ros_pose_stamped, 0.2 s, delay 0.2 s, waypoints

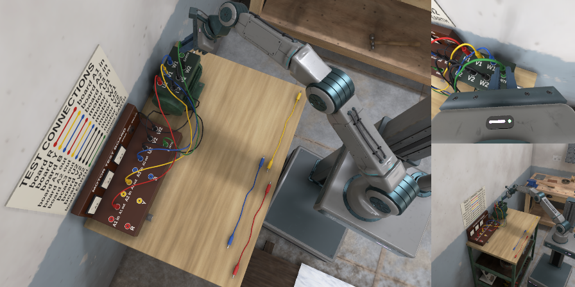R -48 -789 209, 37 -60 -71, -85 -53 0, 11. Base. Camera 440 -411 1171, -25 -12 -96, -49 87 2
pose: {position: {x: -0.0476, y: -0.7892, z: 0.2085}, orientation: {x: 0.808, y: -0.449, z: 0.332, w: 0.187}}
gripper: {position: 0.0111}
base: {forward: 0.0000, left: 0.0000, turn_left: 0.000}

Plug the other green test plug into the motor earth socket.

pose: {position: {x: -0.0476, y: -0.7892, z: 0.2065}, orientation: {x: 0.808, y: -0.450, z: 0.331, w: 0.187}}
gripper: {position: 0.0059}
base: {forward: 0.0002, left: -0.0001, turn_left: 0.000}
